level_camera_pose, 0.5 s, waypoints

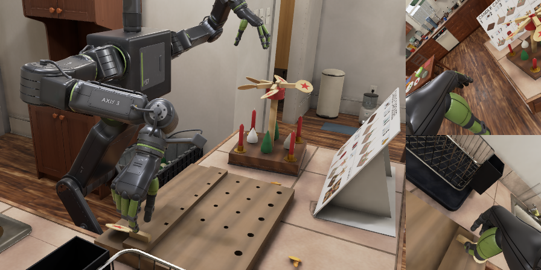R -112 474 699, 0 100 1, -45 1 -89, 14, tips 15 26 124, 15 68 125, 7 43 74, -10 40 66, -22 39 60. L 194 242 1584, 0 100 0, -91 0 41, 96, tips 15 12 123, 21 -106 124, 4 -106 125, -13 -107 122, -28 -104 102. Base. Camera 563, 1 37 93, 100 -3 0
R472618425500600501455501411014t500500500i500500500m500500500r500500500l500500500 L549561646500600500409500541096t500500500i500500500m500500500r500500500l500500500 B500500500

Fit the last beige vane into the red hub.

R472620425501600500455500411014t500499500m500500499
